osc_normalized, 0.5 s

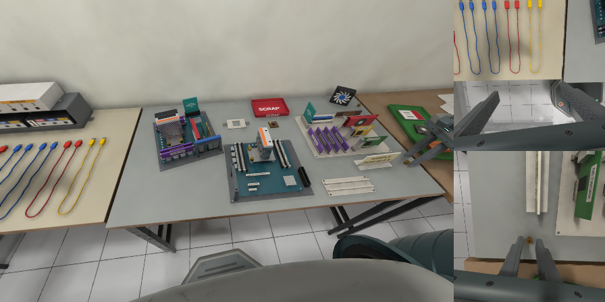R 356 -780 35, 0 0 -100, 98 -21 0, 26. L 426 490 307, 0 0 -100, 3 -100 0, 128. Base. Head -12 52. Camera 126 -16 560, 61 -12 -79, -20 -98 0

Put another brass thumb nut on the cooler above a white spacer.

[-0.004, 0.003, -0.098, 0.000, 0.000, 0.000, 0.59, 0.000, 0.000, 0.000, 0.000, 0.000, 0.000, -1.00, 0.000, 0.000, 0.000, 0.000, 0.000]
